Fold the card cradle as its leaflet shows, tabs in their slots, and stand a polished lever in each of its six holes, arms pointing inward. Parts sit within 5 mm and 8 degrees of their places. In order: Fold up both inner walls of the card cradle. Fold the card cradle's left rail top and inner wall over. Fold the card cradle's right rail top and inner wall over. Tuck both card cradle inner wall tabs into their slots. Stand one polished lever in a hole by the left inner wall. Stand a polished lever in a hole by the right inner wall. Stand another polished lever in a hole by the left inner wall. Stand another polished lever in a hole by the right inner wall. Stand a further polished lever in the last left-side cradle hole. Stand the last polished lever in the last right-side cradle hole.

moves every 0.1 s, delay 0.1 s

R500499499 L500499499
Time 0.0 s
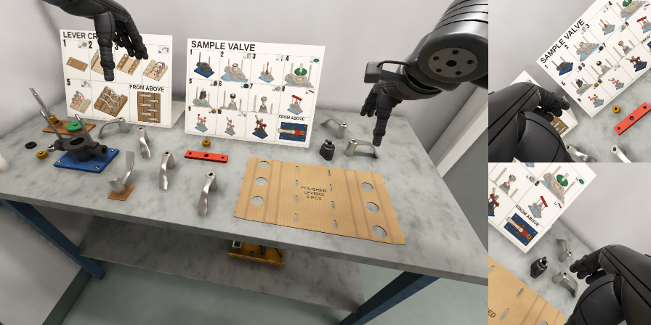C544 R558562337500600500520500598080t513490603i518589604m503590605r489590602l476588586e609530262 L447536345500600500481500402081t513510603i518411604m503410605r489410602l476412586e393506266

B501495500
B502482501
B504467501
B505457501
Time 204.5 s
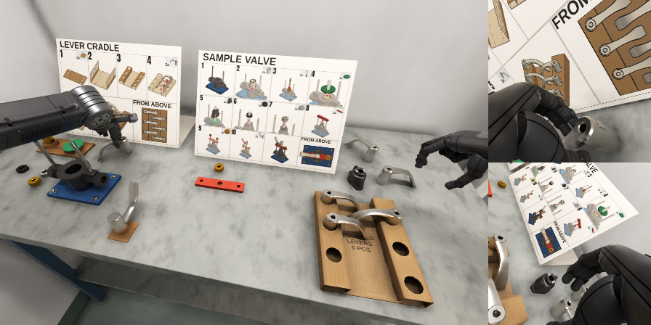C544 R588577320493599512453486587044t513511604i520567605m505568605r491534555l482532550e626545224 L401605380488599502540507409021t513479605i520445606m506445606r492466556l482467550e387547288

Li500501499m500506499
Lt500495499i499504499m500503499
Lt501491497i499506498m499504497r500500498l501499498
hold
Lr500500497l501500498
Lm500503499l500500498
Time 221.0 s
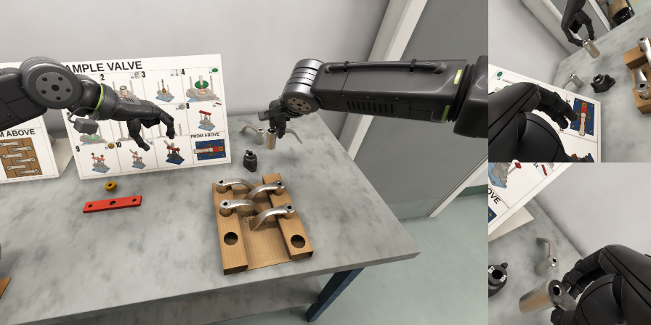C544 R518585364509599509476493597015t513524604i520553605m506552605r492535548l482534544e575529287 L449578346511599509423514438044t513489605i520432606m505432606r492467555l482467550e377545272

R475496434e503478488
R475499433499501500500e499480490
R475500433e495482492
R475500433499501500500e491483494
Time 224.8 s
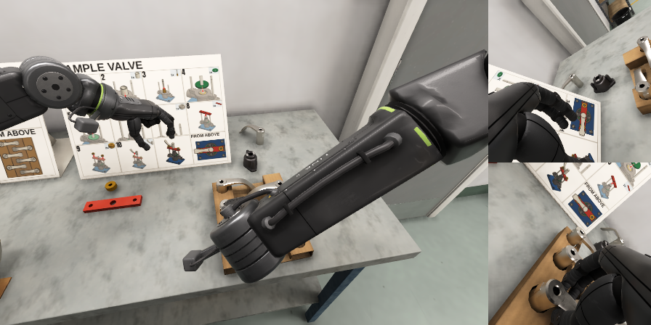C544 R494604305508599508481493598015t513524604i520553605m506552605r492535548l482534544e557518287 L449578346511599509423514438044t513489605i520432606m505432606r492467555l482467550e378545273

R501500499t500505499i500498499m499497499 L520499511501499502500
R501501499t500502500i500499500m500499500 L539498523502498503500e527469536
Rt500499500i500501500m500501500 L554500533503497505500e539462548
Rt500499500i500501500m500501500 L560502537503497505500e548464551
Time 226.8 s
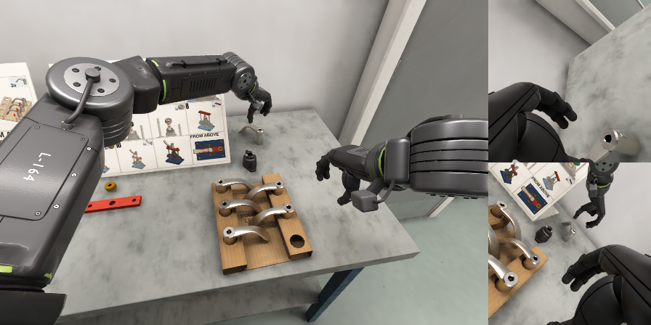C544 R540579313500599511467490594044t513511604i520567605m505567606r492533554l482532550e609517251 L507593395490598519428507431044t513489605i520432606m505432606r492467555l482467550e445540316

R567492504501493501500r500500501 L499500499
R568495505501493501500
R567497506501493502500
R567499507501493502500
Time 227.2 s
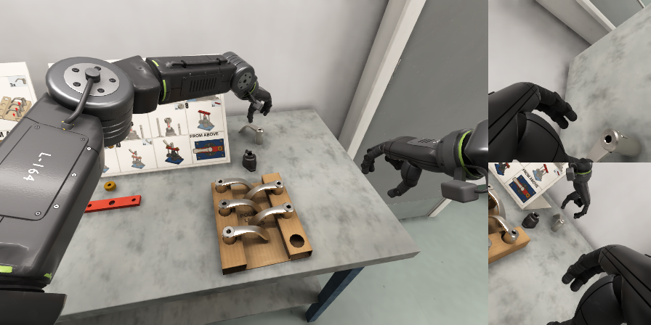C544 R562577315497599512460488591044t513511604i520567605m505567606r492533555l482532550e621532234 L507593395490598520428507431044t513489605i520432606m505432606r492467555l482467550e445539316

R567500507500494501500
R563501507500494501500
R545500505
R525500503501497500500
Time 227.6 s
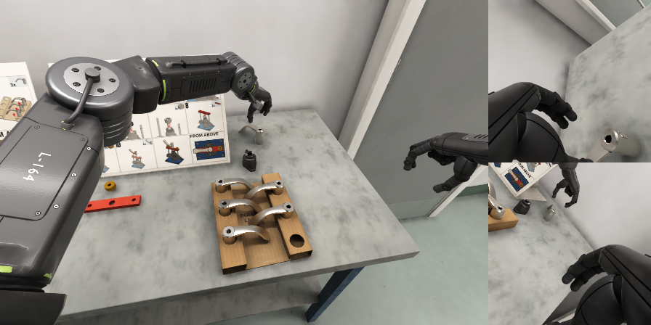C544 R583577318493599512454487588044t513511604i520567605m505567606r492533555l482532550e625542225 L507593395490598520428507431044t513489605i520432606m505432606r492467555l482467550e445539316

hold
hold
hold
R499499499
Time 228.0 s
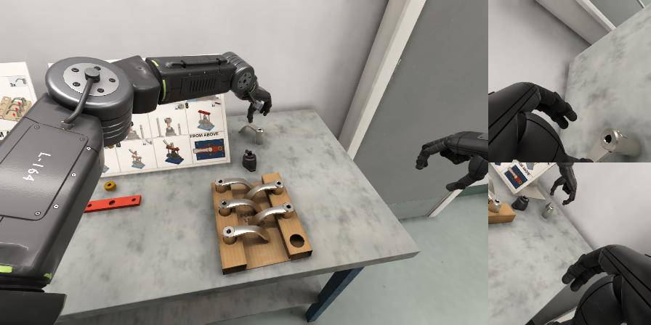C544 R587577318493599512452486587044t513511604i520567605m505567606r492533555l482532550e625544223 L507593395490598520428507431044t513489605i520432606m505432606r492467555l482467550e445539316

L499501499t500498500i500503500m500503500
L499513499500499500500t500495500i500505500m500505500
L498526500500498500500i500505500m500505500
L498533500t500495500i500506500m500505500
L498532500t500495500i500506500m500505500
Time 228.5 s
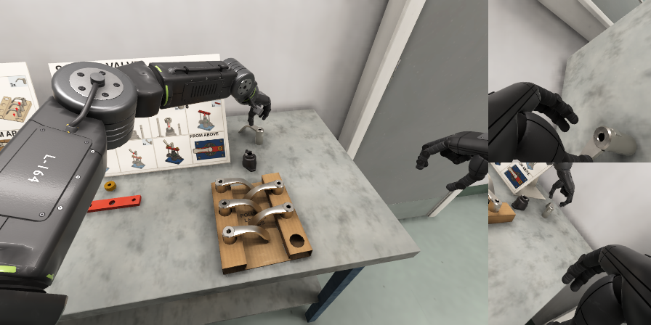C544 R587577318493599512452486587044t513511604i520567605m505567606r492533555l482532550e625544223 L507598396490598519429507430035t513485605i520437606m505437606r492467555l482467550e445541316

L498522499t500495500i500506500m500506500e505510502
Lt499495500i500506500m500505500
Lt499495500i500506500m500506500
Lt500494500i500506500m500506500
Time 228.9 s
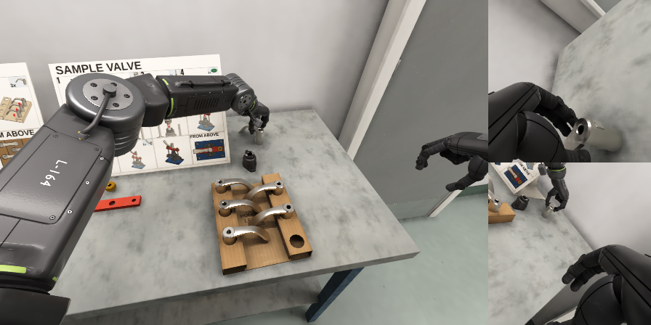C544 R587577318493599512452486587044t513511604i520567605m505567606r492533555l482532550e625544223 L507605396490598519429507430022t513479605i520445606m505444606r492467555l482467550e446545317

Lt500495500i500502500m500506500
Lt500499499i500501499
Lt500494498i499505498m500502498
Lt501490497i499507498m500503497r500500498l500500498
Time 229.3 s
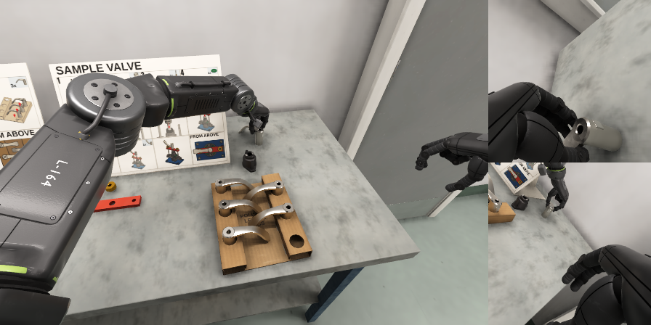C544 R587577318493599512452486587044t513511604i520567605m505567606r492533555l482532550e625544223 L507605396490598519429507430017t512477605i520447606m505448606r492467555l482467550e446545317

Lm500503498
Li500505499r500500497l501500498
Ll501500498
Lr500500498
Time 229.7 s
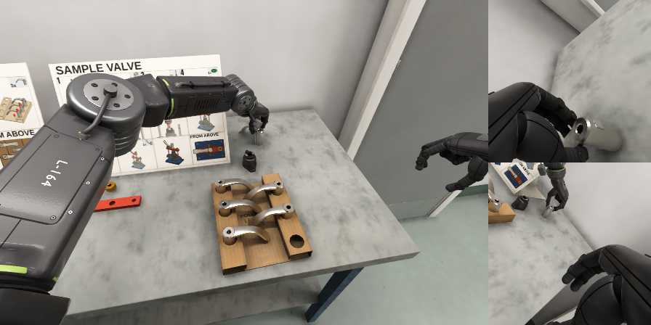C544 R587577318493599512452486587044t513511604i520567605m505567606r492533555l482532550e625544223 L507606396490598519429507430015t513476604i520448606m505448605r492467552l482467548e446545317

hold
Lr500500498l500500498
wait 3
L499498498
Lr500499499l500499499
hold
hold
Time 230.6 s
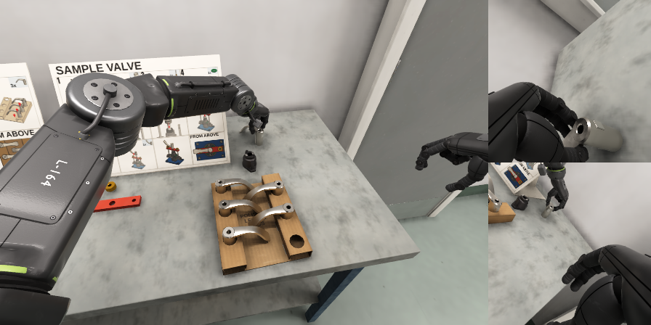C544 R587577318493599512452486587044t513511604i520567605m505567606r492533555l482532550e625544223 L507605396490598519429507430015t513476604i520448606m505448605r492466549l482466544e446545317

L499494498
L499489498r499499499
L499475498
L499463496
L500455490
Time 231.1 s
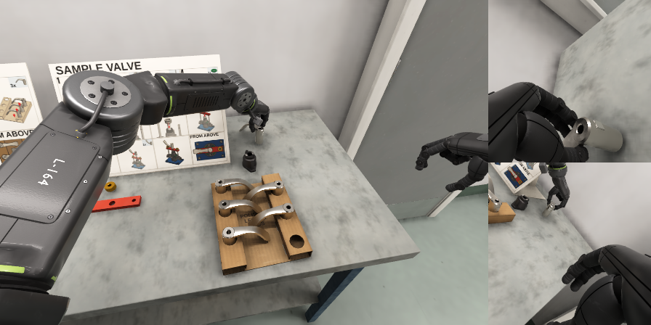C544 R587577318493599512452486587044t513511604i520567605m505567606r492533555l482532550e625544223 L507603395490598519429507430015t513476604i520448606m505448605r491465548l482466544e446543316

L501453482500499500500e492469493
L504459468500492500500e491460489
L505469455500485500500e490458486
L507480443500481500500e492460485
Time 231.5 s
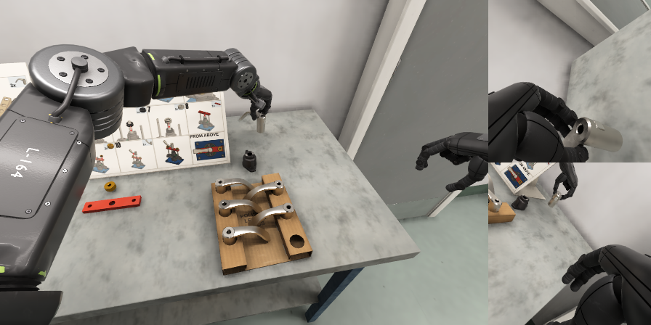C544 R587577318493599512452486587044t513511604i520567605m505567606r492533555l482532550e625544223 L508589391490598519431507428015t513476604i520448606m505448605r491465548l482466544e443534314

L507490436500479500500e493469487
L508495432500479500500e498475489
L509498431500479500500e505477489
L509498431500479500500e512477489
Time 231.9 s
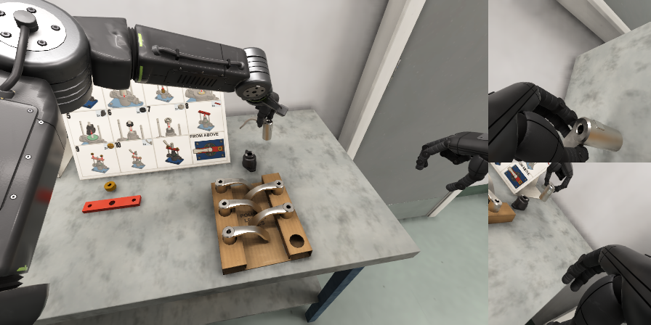C544 R587577318493599512452486587044t513511604i520567605m505567606r492533555l482532550e625544223 L510584372486597517448507415015t513476604i521448606m505448605r491465548l482466544e440522310

L509499430499479500500e519477488
L509499430499479500500e524478488
L509499430499479500500e531476484
L509499430500479500500e537475481
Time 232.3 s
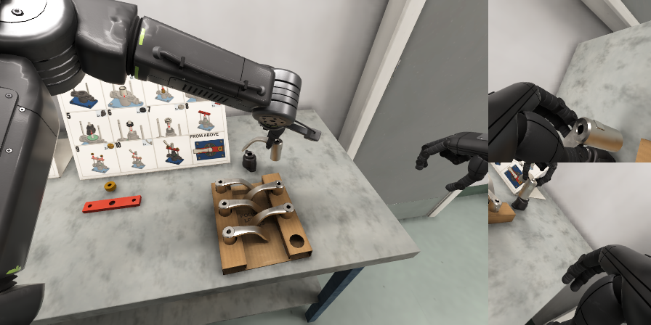C544 R587577318493599512452486587044t513511604i520567605m505567606r492533555l482532550e625544223 L514584350483598513469507405015t513476604i521448606m505448605r491465548l482466544e444514306

L509499430500479501500e544469472
L509499430499479501500e550466462
L508500430499479501500e547476468
L508500430499479501500e542488476
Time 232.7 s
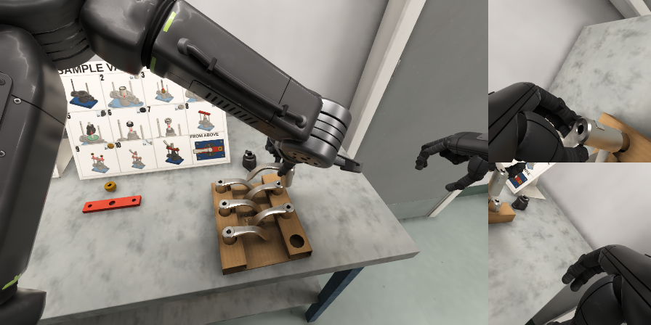C544 R587577319493599512452486587044t513511604i520567605m505567606r492533555l482532550e625544223 L517584328481598509491507401015t513476604i521448606m505448605r491465548l482466544e457504298

L508502433499480501500e540492477
L506510445499483501500e538497480
L504519459500488500500
L502526475500493500500
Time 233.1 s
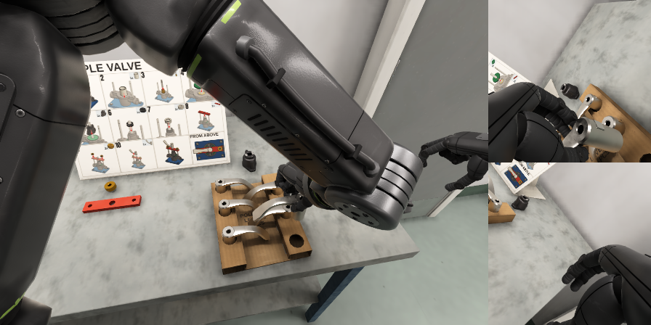C544 R587577319493599512452486587044t513511604i520567605m505567606r492533555l482532550e625544224 L520585307479598504512507401015t513476604i520448606m505448605r491465548l482466544e470500289

L500529488e520518507
L499522495
hold
hold
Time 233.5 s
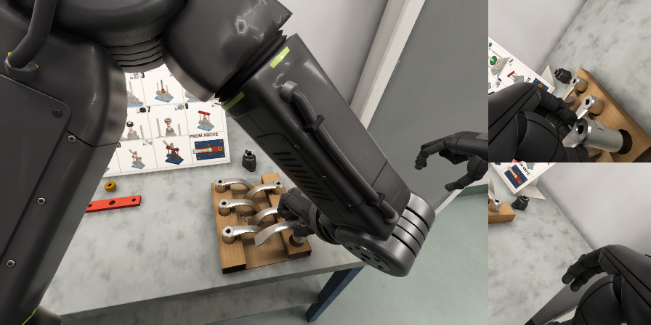C544 R587577319493599512452486587044t513511604i520567605m505567606r492533555l482532550e625544224 L520593302478598503518507402015t513476604i521448606m505448605r491465548l482466544e477504290

hold
hold
hold
hold
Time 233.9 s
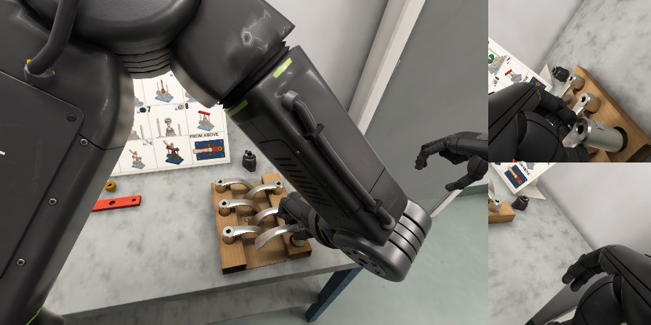C544 R587577319493599512452486587044t513511604i520567605m505567606r492533555l482532550e625544224 L520595301478598503518507402015t513476604i520448606m505448605r491465548l482466544e477505290

hold
L499500500
hold
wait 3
L498501501500495501500
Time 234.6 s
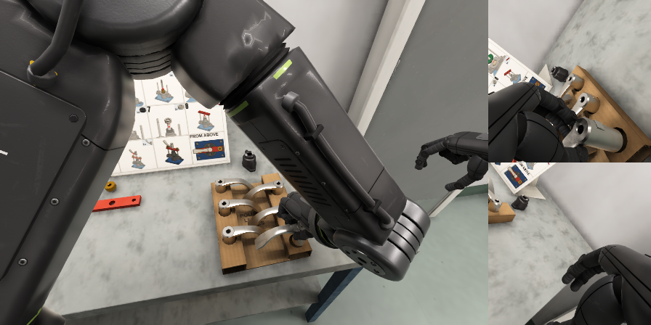C544 R587577319493599512452486587044t513511604i520567605m505567606r492533555l482532550e625544224 L520595302478598503518507402015t513476604i520448606m505448605r491465548l482466544e477505290

L498504502500492501500e509504498
L498507502500492501500
L499510501
L499512499
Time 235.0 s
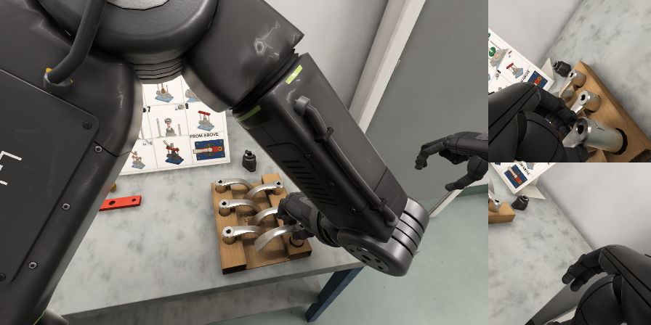C544 R587577319493599512452486587044t513511604i520567605m505567606r492533555l482532550e625544224 L520597302477597501525507403015t513476604i520448606m505448605r491465548l482466544e479506290

L499515499e507513506
L499516499e507515508
L500516499e507515508
L500511499
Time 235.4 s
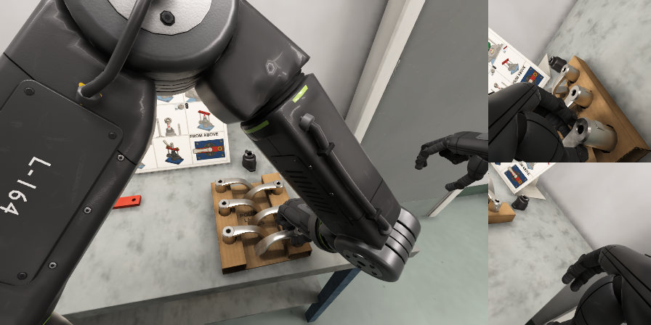C544 R587577319493599512452486587044t513511604i520567605m505567606r492533555l482532550e625544224 L520602302477597501526507404015t513476604i520448606m505448605r491465548l482466544e481509291

hold
hold
hold
L498499499
Lt502492498m500505498r500499500
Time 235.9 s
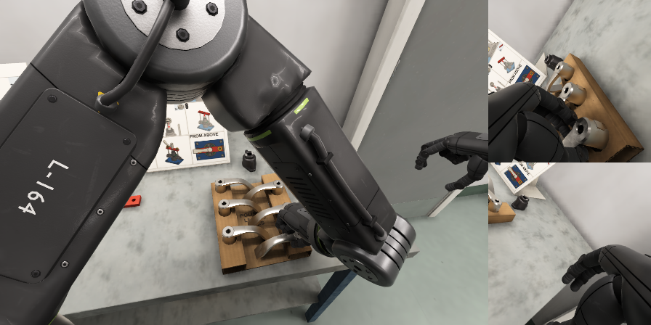C544 R587577319493599512452486587044t513511604i520567605m505567606r492533555l482532550e625544224 L520604302477597501526507404015t513476604i520448606m505448605r491465548l482466544e483512293

L498500499t501494499i499503499m500503499
L499500499t500498500i500501500m500501500r500500499
L499501499t499500500i500499500m500499500r500501500
Lt500501500i500499500m500498500
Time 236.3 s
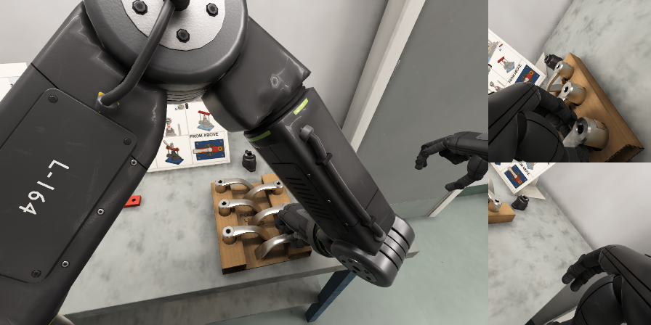C544 R587577319493599512452486587044t513511604i520567605m505567606r492533555l482532550e625544224 L520605302477597501526507404016t513477605i520448606m505447606r491465548l482466544e483512293

Lt500502500i500498500m500498500
Lt500503500i500497500m500497500
L498497500t500505500i500493500m500494500r500500501l500500501
L496482501t500510500i500488500m500489500r500500503l500501503e492488495
L492467502501501499500t500509500i500489500m500489500e482476491
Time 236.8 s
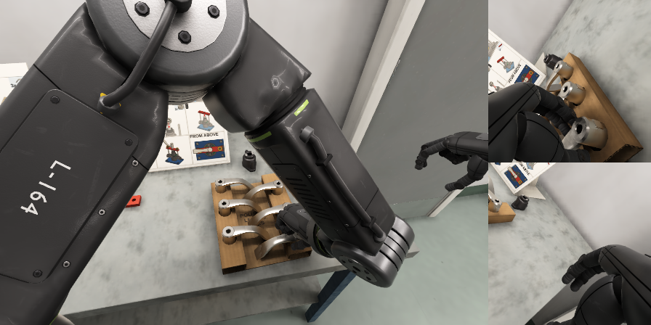C544 R587577319493599512452486587044t513511604i520567605m505567606r492533555l482532550e625544224 L520605302477597501526507404024t513480605i520444606m505443606r492466548l482466544e483512293

L484458504501506499500l500500503e466471494
L474458507501512498500r500500502e451472501
L463464512501518497500e440470498
L455470517502522496500r500500502l500500501e431469492
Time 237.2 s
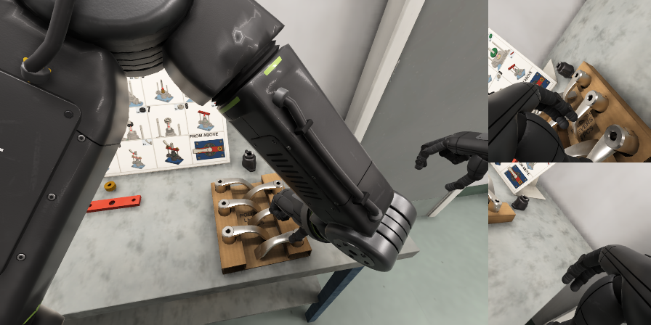C544 R587577319493599512452486587044t513511604i520567605m505567606r492533555l482532550e625544224 L516593304478598503521508403043t513489605i520433606m506432606r492466552l482466548e473504291

L450475521502524495500r500500502e422475492
L449479524501524495500e411488496
L448483529501525495500r500500502l501500501e401505502
L448486534501525495500e392525505
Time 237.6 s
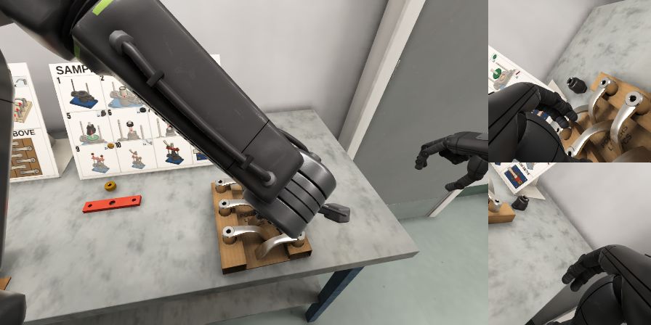C544 R587577319493599512452486587044t513511604i520567605m505567606r492533555l482532550e625544224 L502585311485598510496509400044t513489605i520433606m505432606r492466554l481466549e449495290

L449489537501525495500e385547505
L449490538500525495500l500501500e385566498
L446493533500524495500e391577485
L444494526500524495500l500501500e403582471
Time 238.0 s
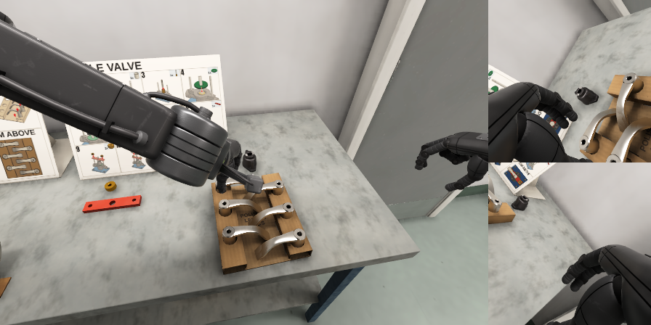C544 R587577319493599512452486587044t513511604i520567605m505567606r492533555l482532550e625544224 L487580323494599512469510406044t513489605i520433606m505432606r492466555l482467550e413507291

L442497515500524495500e416584459
L441499505500525495500e429585449
L440501497500525495500
L442502492500524495500
